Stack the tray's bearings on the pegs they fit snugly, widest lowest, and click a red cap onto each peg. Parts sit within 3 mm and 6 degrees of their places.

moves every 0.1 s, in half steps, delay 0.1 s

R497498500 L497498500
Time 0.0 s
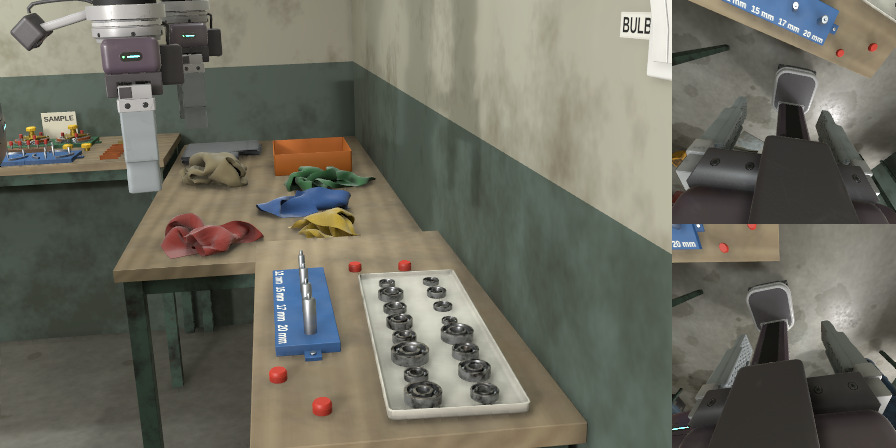C517 R451540427500600500526500403094e416424415 L448540511499600500526500403094e404428504

B501502500
B505508500
B511517500
B517525500
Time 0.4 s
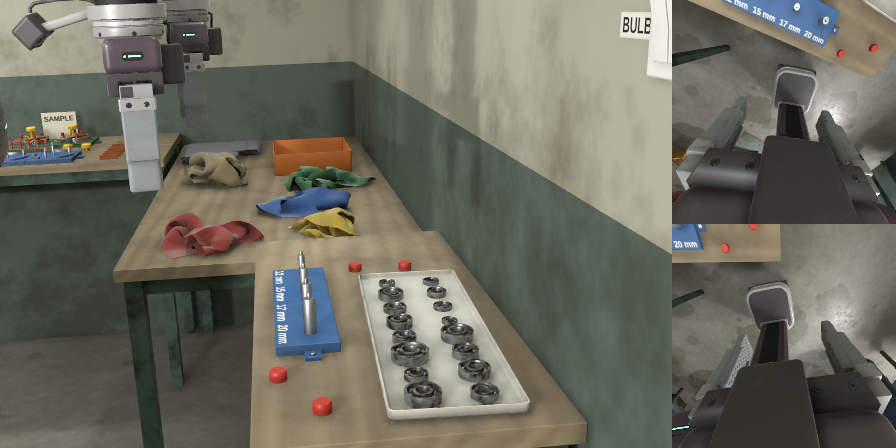C517 R452540429500600501526500403094e417424417 L448539512499600500526500403094e405428506

B521532501
B525539501
B529545500
B532549500
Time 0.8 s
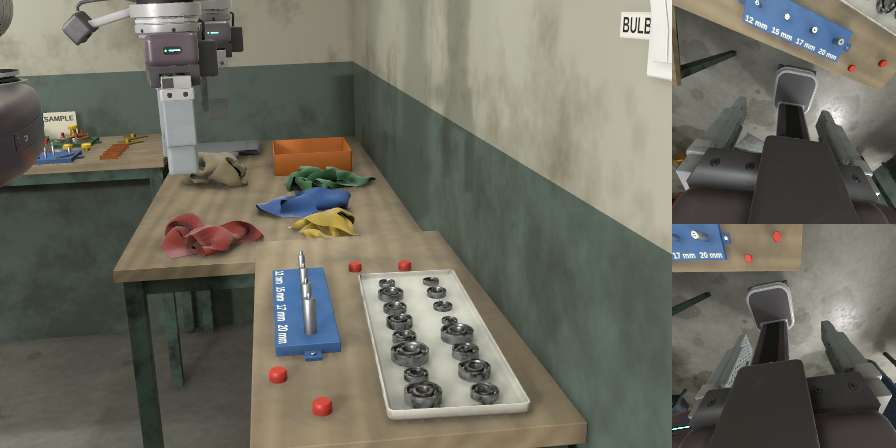C517 R458540448500600500526500403094e422424433 L454540531499600500526500403094e410428522

B534552501
B535554501
B535556501
B536556501
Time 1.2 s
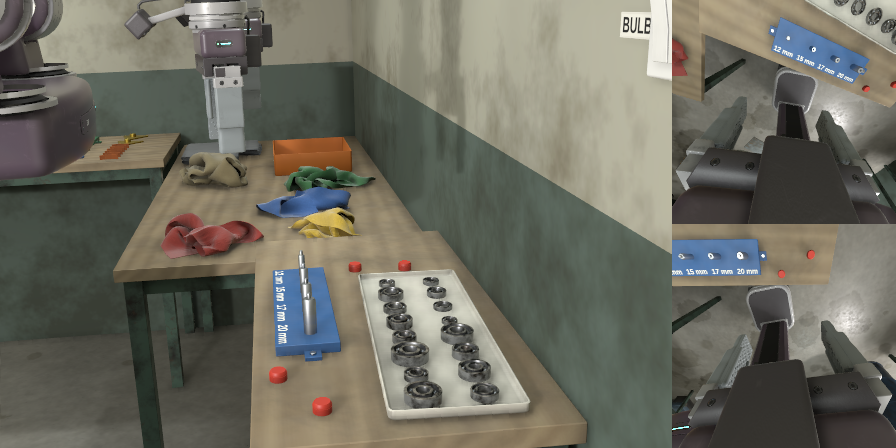C517 R466540474500600500526500403094e430424459 L463540558499600500526500403094e418428548

B535554500
B533551500
B530547501
B527542501
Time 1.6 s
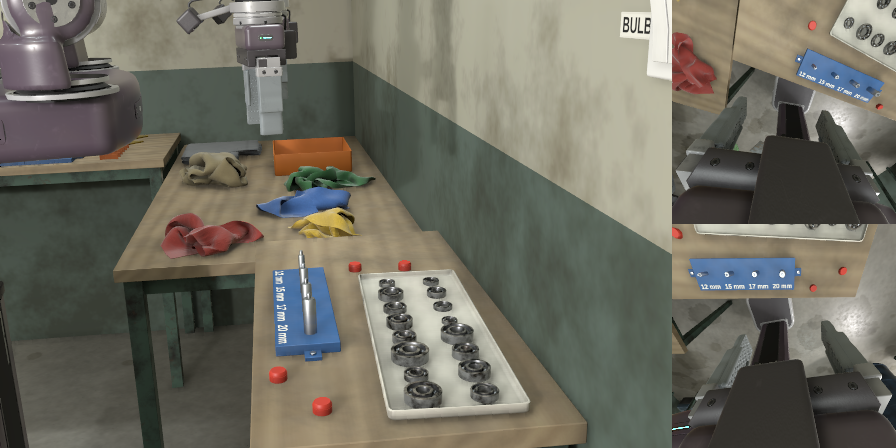C517 R475540502500600500526500404094e439424487 L471540586499600499526500403094e426428575

B524537500
B520530500
B514522501
B509514501
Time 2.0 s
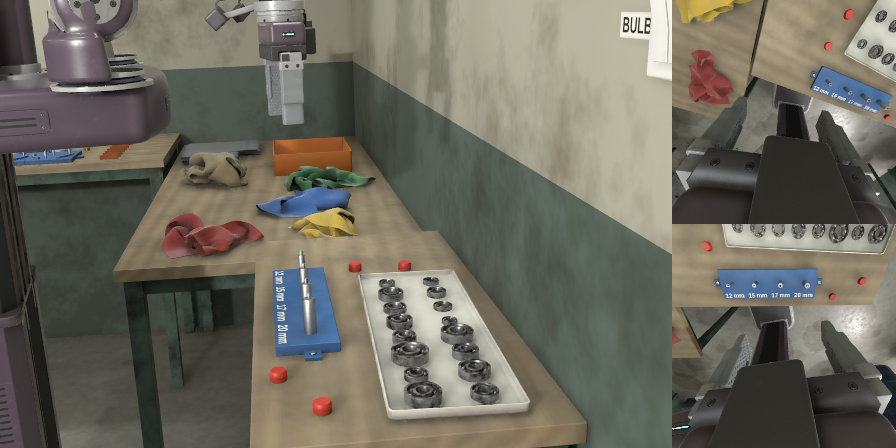C517 R480540520500600500526500404094e445424505 L476540603499600499526500404094e432428594

hold
hold
hold
hold
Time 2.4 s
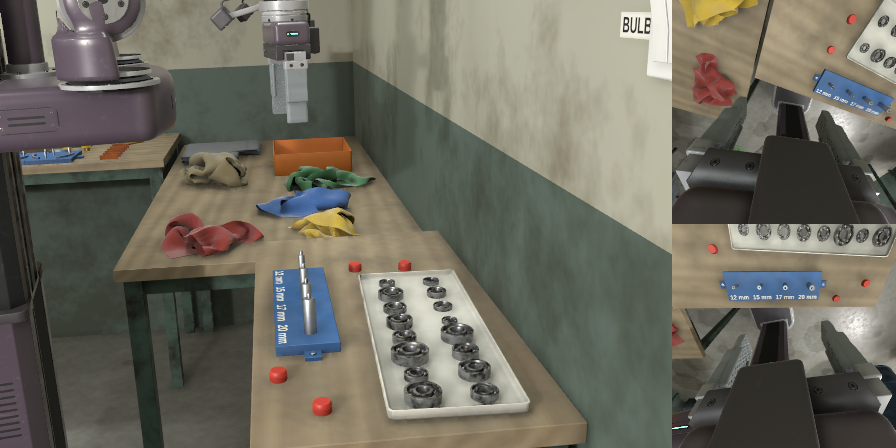C517 R481540522500600500526500404094e446424510 L477540605499600500526500404094e433428598

hold
hold
hold
hold
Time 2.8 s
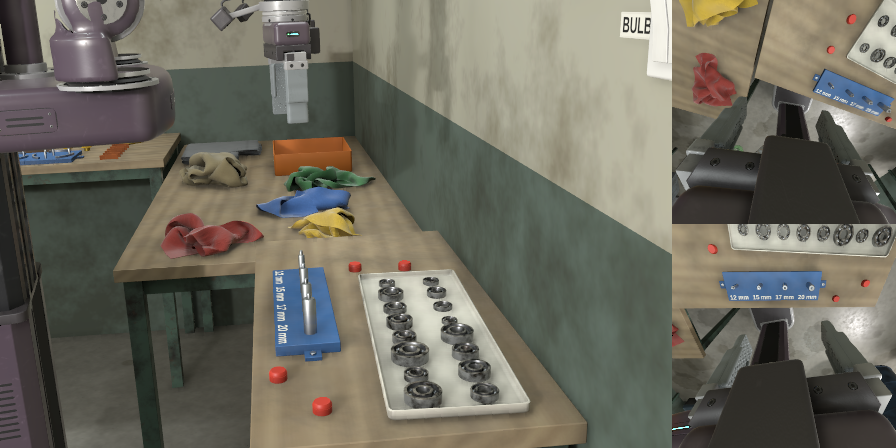C517 R481540522500600500527500404094e446424510 L477540606499600500526500404094e433428598

hold
R517534477500494500466 L483498523
R539570459500488500500 L470498552502500499500
R545582454500486500500 L467500563
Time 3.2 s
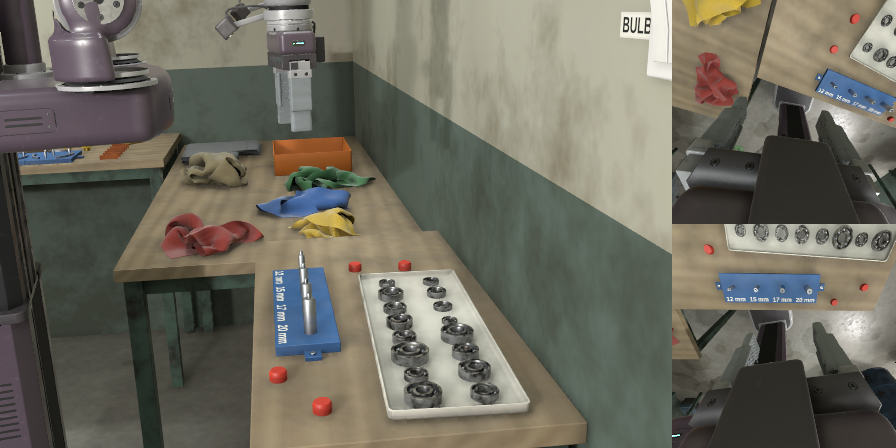C517 R484546519499600500530500404061e450426510 L474540609500600500526500404094e433428599

R545580454500484497500 L467500563
R543578452500484497500 L465500561
R544580449499486498500 L466498556
R542580448499486498500 L476498534
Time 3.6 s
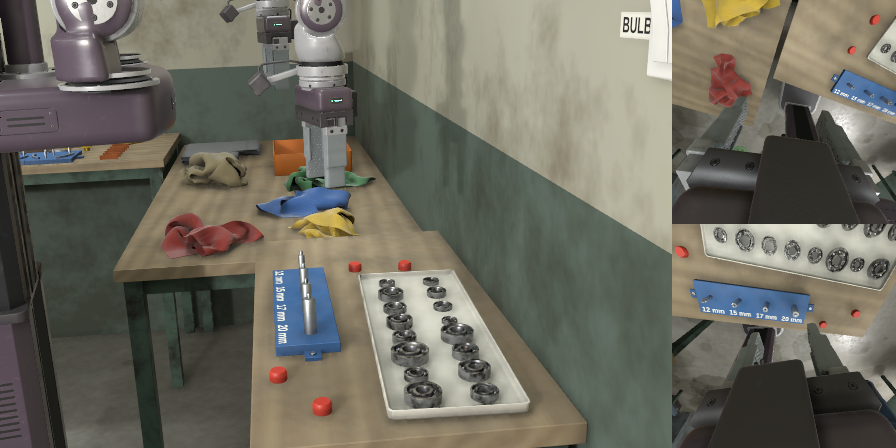C517 R494564509499600501540501408060e470438507 L468540623500600500526499404094e429427605

R542580451500484497500
R545580451499484496500
R545580451497486497500
R543580452499486498500
